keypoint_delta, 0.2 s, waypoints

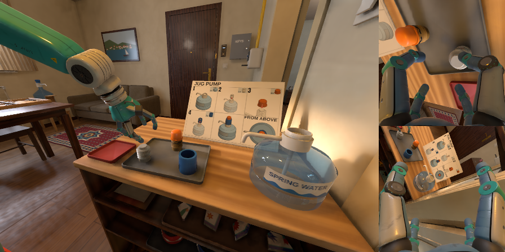R 260 -231 -62, -13 50 86, 97 -10 20, 126, tips 0 -73 123, 72 0 123, 0 72 123, -72 0 123. L -160 175 394, 29 89 35, 15 32 -94, 71, tips 0 42 123, 42 0 123, 0 -42 123, -42 0 123. Head 35 22. Camera 292, 0 37 93, 100 0 0

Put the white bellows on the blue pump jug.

R500500500 L475514488502500494512494503t500500500i500500500m500500500r500500500
